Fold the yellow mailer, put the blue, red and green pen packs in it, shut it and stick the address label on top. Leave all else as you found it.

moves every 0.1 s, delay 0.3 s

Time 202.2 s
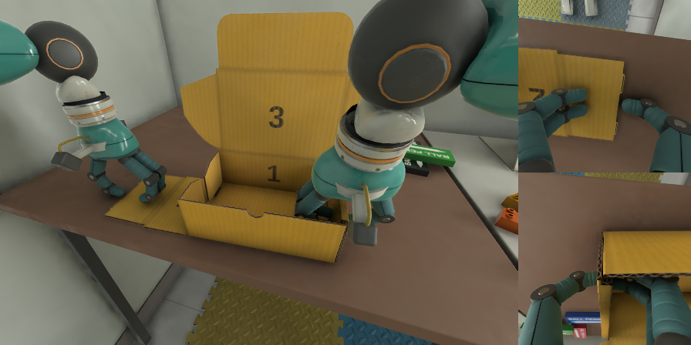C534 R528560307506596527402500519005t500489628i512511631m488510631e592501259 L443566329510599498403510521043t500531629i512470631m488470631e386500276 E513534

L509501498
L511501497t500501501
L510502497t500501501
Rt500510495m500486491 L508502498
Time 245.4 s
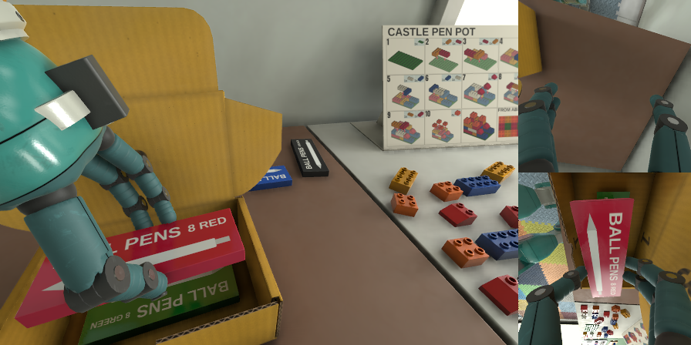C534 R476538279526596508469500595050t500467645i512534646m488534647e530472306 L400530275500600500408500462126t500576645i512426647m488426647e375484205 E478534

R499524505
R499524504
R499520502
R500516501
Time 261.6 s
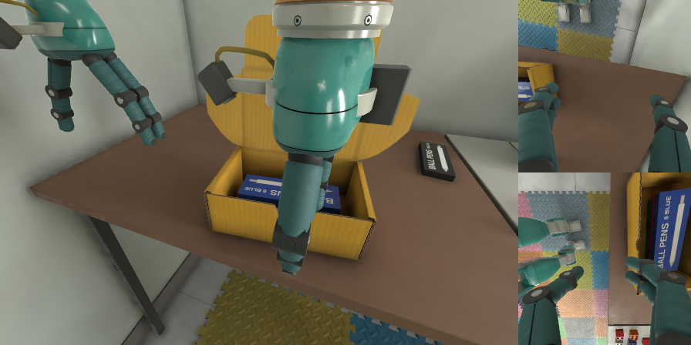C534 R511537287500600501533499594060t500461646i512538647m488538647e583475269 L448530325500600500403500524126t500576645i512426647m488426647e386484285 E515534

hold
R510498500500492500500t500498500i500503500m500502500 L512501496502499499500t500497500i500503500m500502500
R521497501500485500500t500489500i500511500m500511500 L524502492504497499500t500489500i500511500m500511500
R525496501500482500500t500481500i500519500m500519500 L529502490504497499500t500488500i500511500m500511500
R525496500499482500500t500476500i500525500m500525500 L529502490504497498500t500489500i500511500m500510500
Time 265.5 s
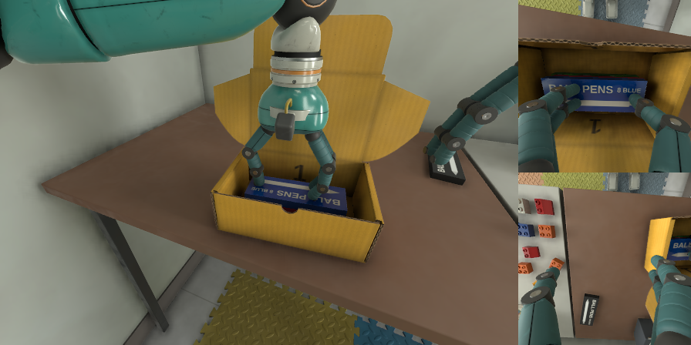C534 R571529303500600500404500528126t500425645i512573647m488574647e616465244 L511551321500600497404500528070t500544646i512457646m488458646e440497301 E516534

R505501509500499500500 L499506500m500497501
R513502523 L499508500
R519503533500499499500 L499509500
R520503535500498499500
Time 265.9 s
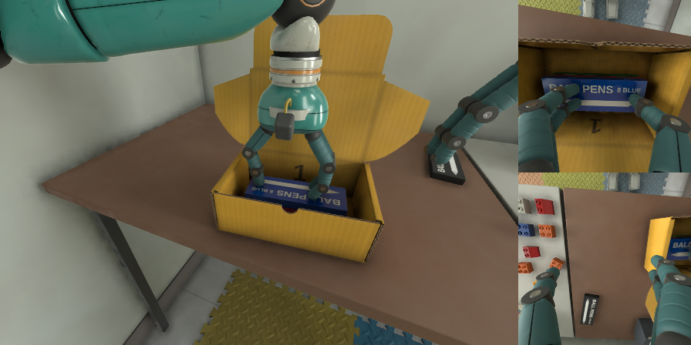C534 R571529304500600500404500528126t500425645i512573647m488574647e616465244 L511551321500600497404501528070t500544646i512456647m488458647e439498301 E516534

R520503535 Lm500496501
R518503536501498500500
R512502538501497500500
R503501540501495500500
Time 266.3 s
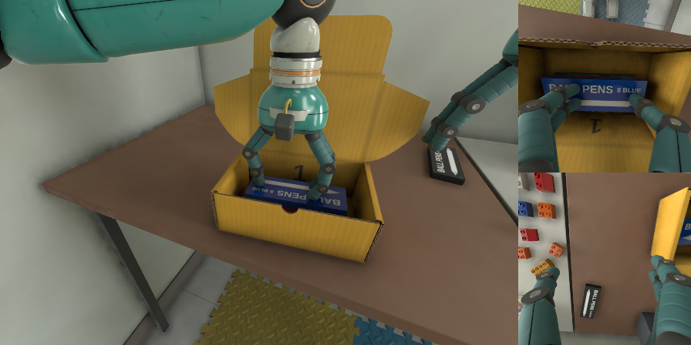C534 R578530315500600499403500526126t500425645i512573647m488574647e611467250 L511551321500600498404501528069t500544646i512457647m488458646e440498301 E516534

R488500534501495499500
R472500522e471497520
R472499502501501499500 Lm500495501
R485500479500505500500
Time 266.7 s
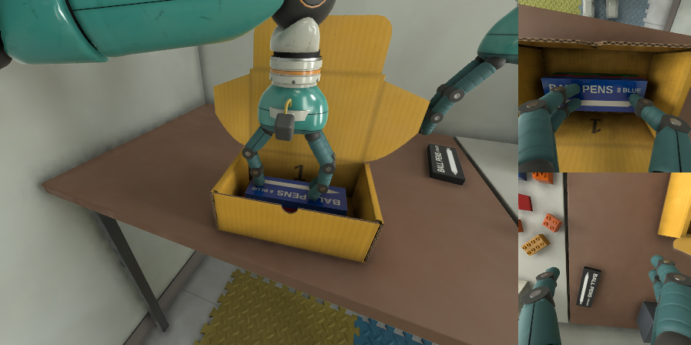C534 R583531331499600500402500521126t500425645i512573647m488574647e601469259 L511551321500600498404501528069t500544646i512457647m488458646e439498301 E516534

R495501464500510500500
R495500461500514500500
R490500463500517500500
R484501466500518501500 Lm500495502
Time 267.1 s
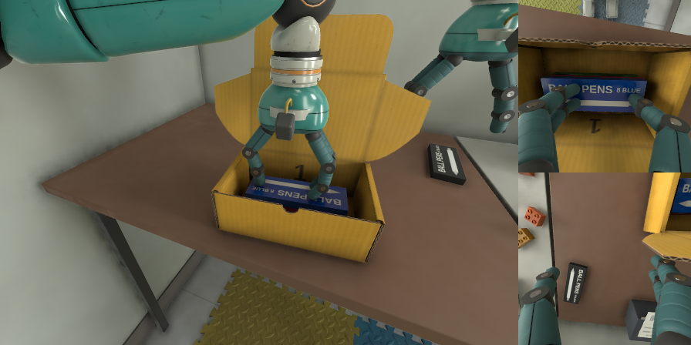C534 R574531332501600500402501522126t500425645i512573647m488574647e597468262 L511551321500600498404501528069t500544645i512457647m488457646e440498301 E516534

R479501470499517501500i500501500e510496490
R474500474499517501500
R471499481500516500500
R467501487500515500500i500503499
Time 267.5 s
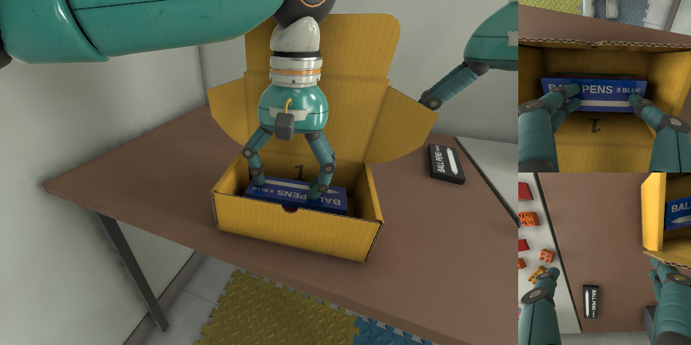C534 R569531316501600501411500545126t500425645i512573647m488574647e608467253 L511551321500600498404501528069t500544645i512457647m488457646e440498301 E516534

R466500499499512501500 L499509500
R467500513499508501500i500504498 Lm500494501
R474500521500504500500
R483501522
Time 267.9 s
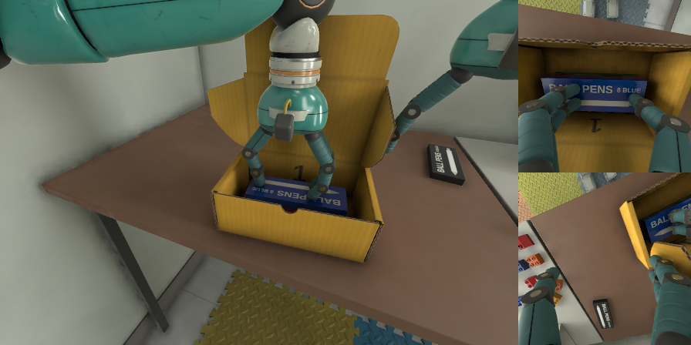C534 R557532307501600501425500566126t500425645i512572648m488574647e608467253 L511551321501600498404501528069t500544646i512457647m488458647e439498301 E516534

R492500521i500500501m500506497
R497500518i500499501m500507497 Lt500501500
R498500513m500509496
Rm500509496
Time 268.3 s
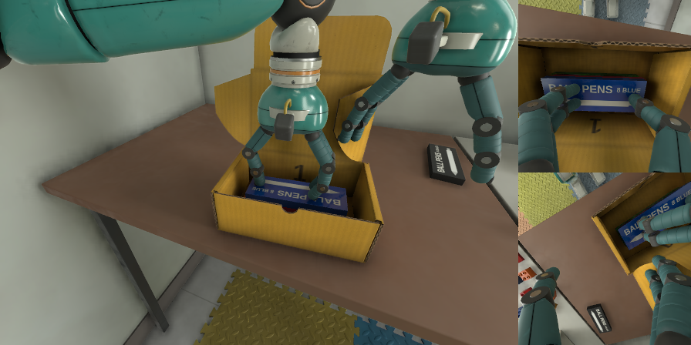C534 R546531313501600500430501572126t500425645i512575646m488569649e598468261 L511551321501600498404501528069t500544645i512457647m488457647e439498301 E516534

Rm500509496 Lm500494501
Rm500509497
hold
Rm500508497
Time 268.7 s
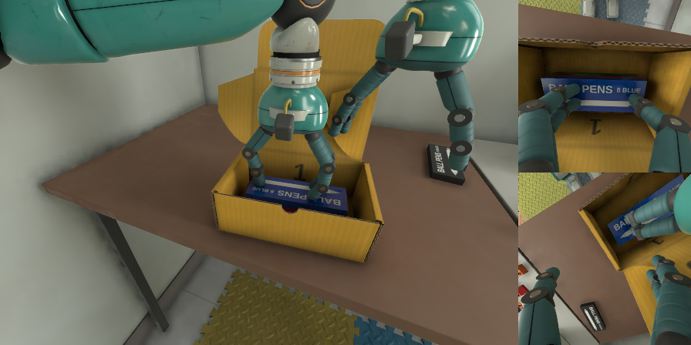C534 R545531318501600500430501571126t500425645i512575647m488571647e594469264 L511551321501600498404501528069t500544645i512457647m488457647e439498301 E516534

hold
hold
hold
hold
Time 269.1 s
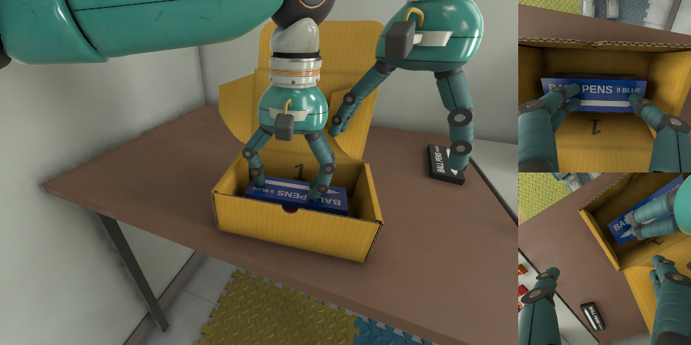C534 R545531318501600500430500571126t500425645i512574647m488575646e594469264 L511551321501600498404501528069t500544645i512457647m488457647e439498301 E516534

hold
Lt500502500m500493500
R505501492
R512501475m500505497e524496485
R521501466e532495478
R529501470499498500500m500500499e533496474 Lm500494501
R535501484499494501500m500498501e527497476 Lt500502501
R540501500499489501500m500496503
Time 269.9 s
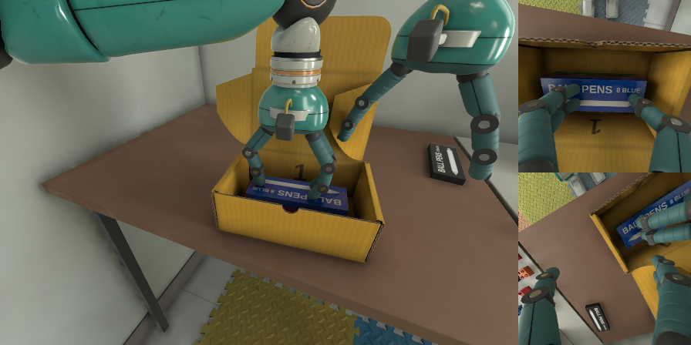C534 R548531311501600501430500571126t500425645i512574647m488579644e599468261 L511551321500600498404501528069t500544645i512457646m488457646e440497301 E516534

R533501507499489500500m500496503
R517501506m500496502
R504501502500498500500 Lm500493502
hold
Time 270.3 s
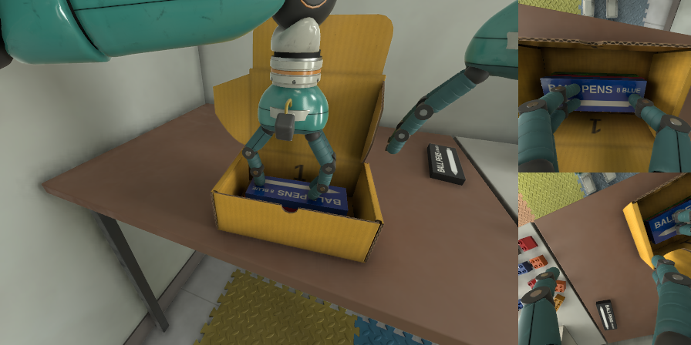C534 R563531306500600500422500563126t500425645i512574647m488577645e611466251 L511551321500600498404501528069t500544645i512457646m488457646e440498301 E516534

Lt500503500
hold
R490501498502497499500t500509500i500491500m500492500 L498499498t500512500i500491500m500484500
R472502491505492497500t500512500i500488500m500488500 L497480495t500523499i500483500m500473499
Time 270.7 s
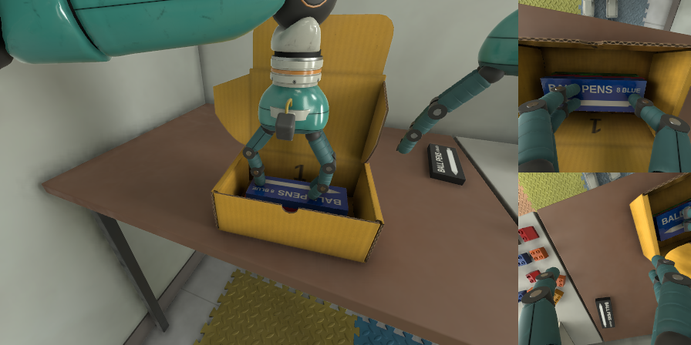C534 R565531307500600500420500560126t500425645i512574647m488574647e612466249 L511551321500600498404501528069t500544646i512457646m488457647e440498301 E516534

R459502486508489496500t500512500m500489500 L491468495t500525499i500477500m500466495
R455501483509487496500t500509499i500490499m500490499 L478471499t500519500i500476500m500481498
R456503488507489497500t500507500i500490500m500490500 L466482503501500500500m500492500
R458504499505492498500t500506500i500489500m500489500 L459489506t500504501m500501502
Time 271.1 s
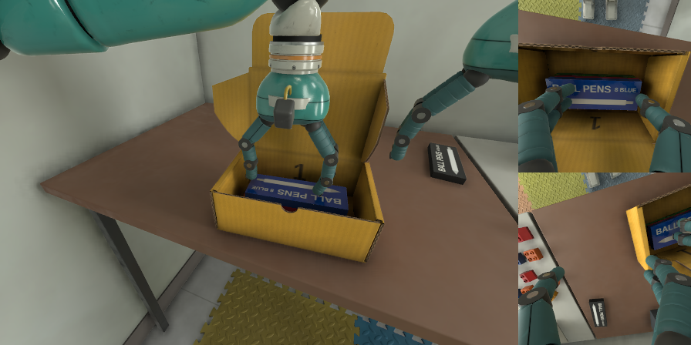C535 R557531304503600506416499554113t500434646i512564647m488564647e611466250 L510545319500600497404500528100t500559646i512446647m488438647e439496301 E516534

R460505511503495499500t500506500i500489500m500488500e470503524 L456492507501500500500t500503500
R461506521t500507500i500489500m500489500e465503525 L455494506501500500500t500502500
R462505526t500507500i500496500m500496500 L456493509501500500500
R463505527t500508500i500496500m500496500 L458492514
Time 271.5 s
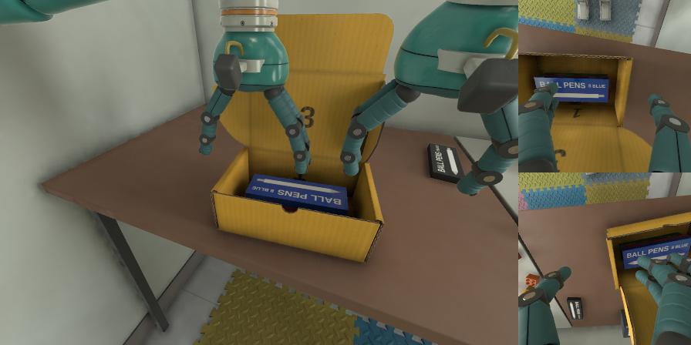C534 R539532302505599516409498540092t500443646i512553647m488552647e603468257 L495538321500600499404500528126t500574646i512426647m488425646e427492302 E516534

R470511523498498501500t500505500i500500499m500500499 L460492518
R483520517495494501500t500499500i500496500m500496500 L461492520
R492527512492492501500t500499500i500498500m500499500 L461492521
R495529510491491502500t500503500 L461493521
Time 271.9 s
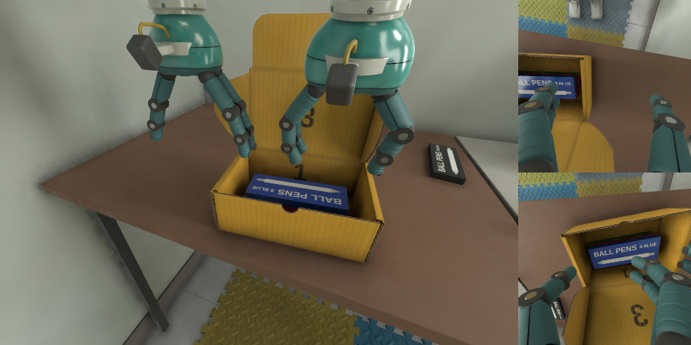C534 R522534313505599516408498539077t500452646i512546647m488545647e587469267 L476534326500600501404500528126t500576646i512426647m488426647e410489298 E516534

R496525508492493502500t500504500i500498500m500498500 L469495516
R498518504494496502500t500507500i500495500m500495500 L485498507
R500513502496499502500t500501500i500499500m500499500
R501512502496500501500t500501500i500501500m500502500
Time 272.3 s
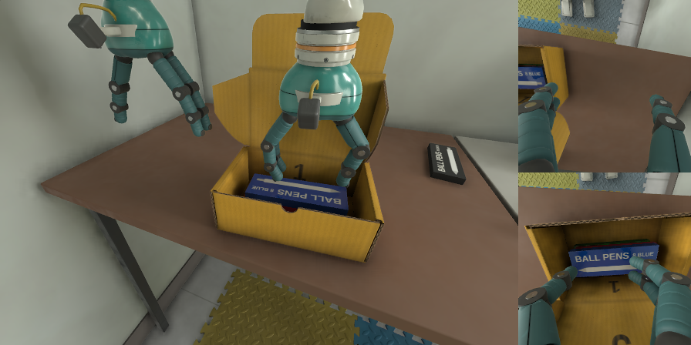C534 R518545318502600505404501529073t500453646i512543647m488543647e577476271 L459530335500600500404500527126t500576646i512426647m488426647e398484294 E516534

R501509501497500501500m500503500
hold
R500505499i500502500
Ri500502500m500503501
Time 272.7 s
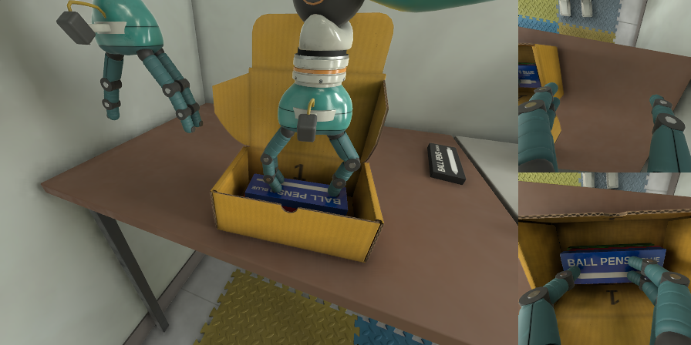C534 R518551319500600498404500527068t500456646i512541647m488541646e573480271 L457530336500600500404500528126t500576646i512426647m488426647e396483294 E516534

Rm500504501
Ri500503500
Rm500505501 L500500504
R500507499 L500502523
R500509499m500506501 L499503543500501500500
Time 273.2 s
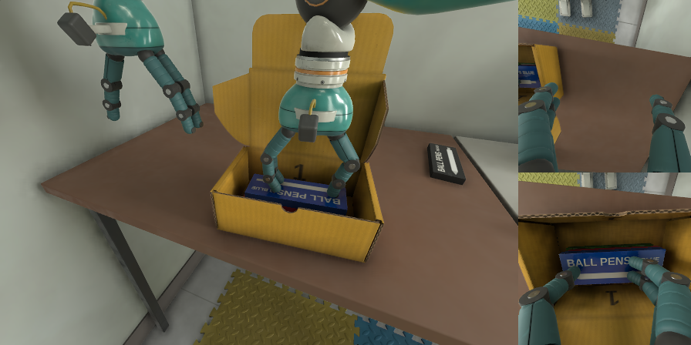C534 R518551319498600498404499527068t500456646i512542646m488541646e573481271 L457530335500600500404500527126t500576646i512426647m488426647e396483294 E516534

R501509499 L499505552
R501509499m500507502 L502505553500502500500
L512503549501505500500
L524501542501507500500
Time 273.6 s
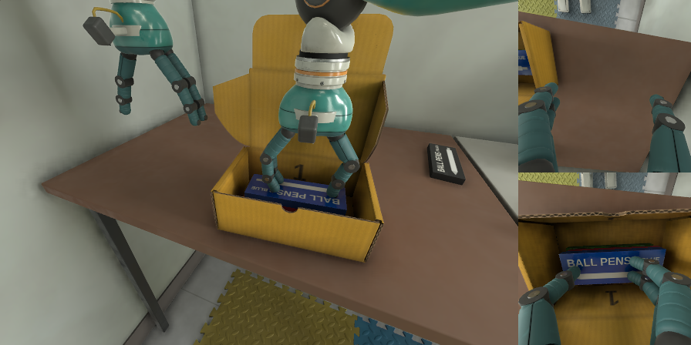C534 R518551319498600498404499527069t500456646i512543646m488541646e573481271 L457531348500600500404500528126t500576646i512426647m488426647e401483297 E516534

Ri500501501m500508502 L533500520
L534500497
Rt500499500 L514500480501497500500e489503497
R500509499498500498500m500508501 L493500471501493500500
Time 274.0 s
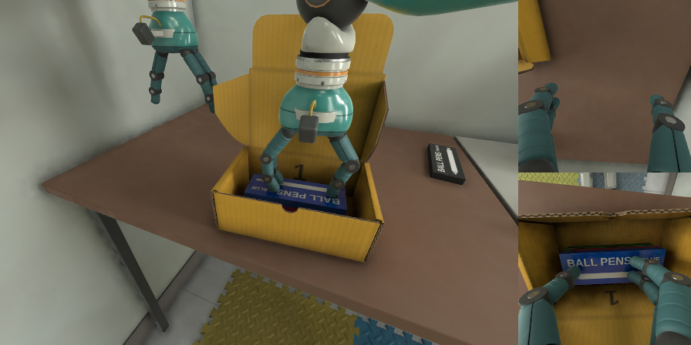C534 R518551319498600499404498527069t500456645i512544646m488541646e573481271 L464532366500600499406501535126t500576646i512426647m488426647e420480304 E516534

Ri500499500m500508501 L483500467500488500500
Rm500509501 L486501465499484500500
L493500465499483500500
Ri500499500m500510501 L499500464500483500500
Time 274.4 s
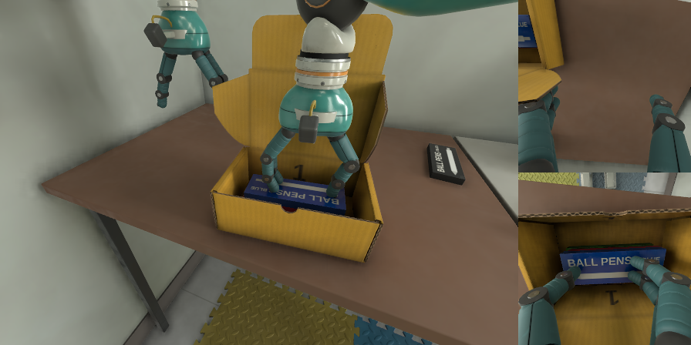C534 R518551319498600498404498526070t500456645i512544647m488542646e573481271 L468532357500600501404500528126t500576646i512426647m488426647e419482303 E516534

L505499465499482499500
L511499467499483499500i500499499
Ri500498500m500511501 L518500471499484500500i500498499e502502500
L525500477499486500500e509495505
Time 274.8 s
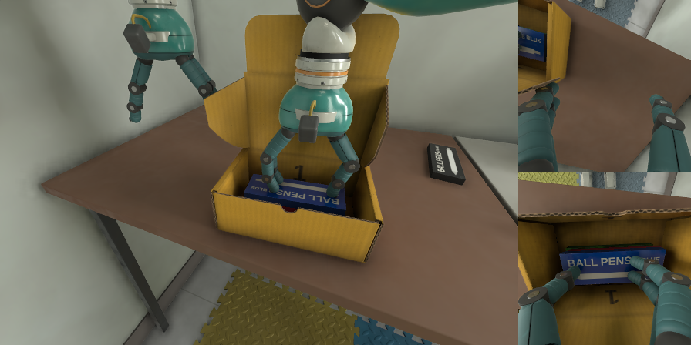C534 R518551319498600498404498526070t500456645i512544647m488541646e573481271 L465532341500600501400500502126t500576646i512427647m488426647e406485298 E516534

L532500488499490500500i500496498e520496510
Rm500512501 L535501498499494500500
L530501507i500495498
Ri500497500 L522500512
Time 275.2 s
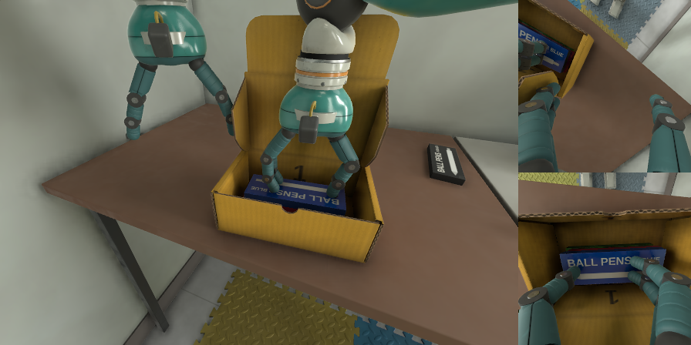C534 R518551319498600498404498527070t500456645i512544647m488542646e573481271 L474532329500600501402500479126t500576646i512429647m488426647e406486298 E516534

Rm500512501 L514500513i500500501m500494498
L510500511m500492497
Rm500513501 L506500508i500502501
L502500504m500491496
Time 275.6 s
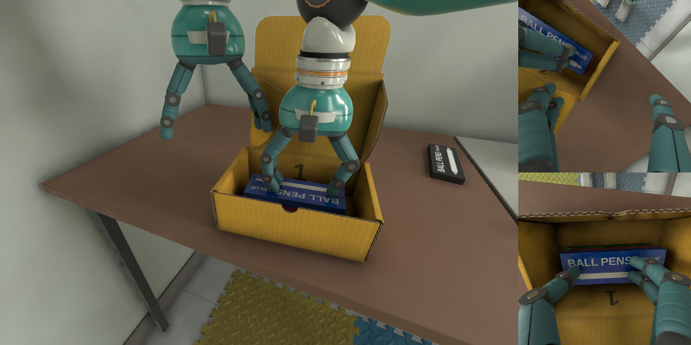C534 R518551319498600498404498527070t500456645i512544647m488542646e573481271 L485532332500600499403499475126t500576646i512424646m488431649e417486302 E516534

Lm500491496
Lm500491496
hold
hold
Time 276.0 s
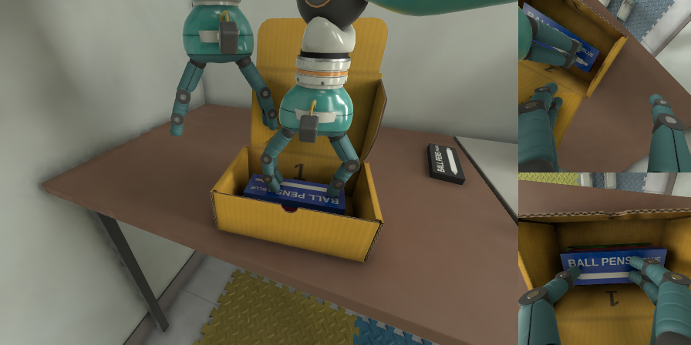C534 R518551319498600498404498527070t500456645i512543647m488543646e573481271 L487532334500600500403500476126t500575646i512426647m488429648e421486303 E516534

Lm500493497
Rt500499500m500513501
Lm500493497
hold
Rt500499501i500498500
L497501500
L484501491
Ri500501500 L470501483
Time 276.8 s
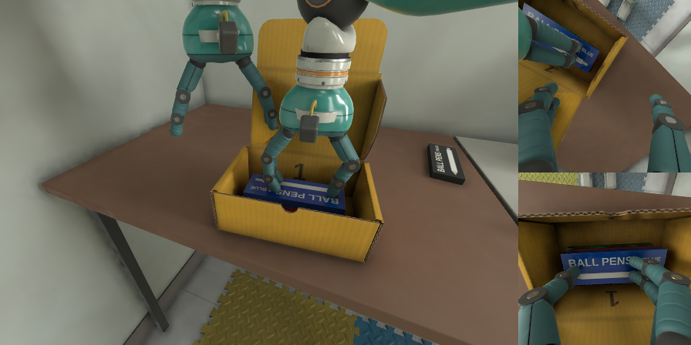C534 R518551319498600498404498527070t500456645i512543647m488543646e574481271 L487532334500600500403500476126t500576646i512426647m488426646e420486303 E516534

Rt500498500 L461500486500501500500m500499500
L459501497500504500500
L464501513500509500500m500505502
L470501525499512500500m500506502
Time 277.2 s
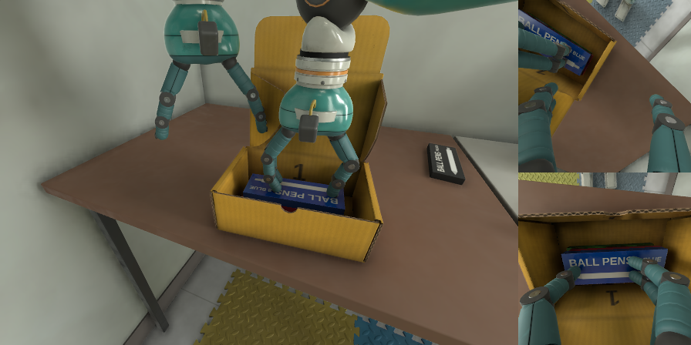C534 R518551319498600498404499527069t500456646i512541647m488543647e573481271 L481532330500600500403500476126t500576646i512426647m488421644e413486301 E516534

L482501520499509500500m500505502
hold
Rm500512501
Rt500499499
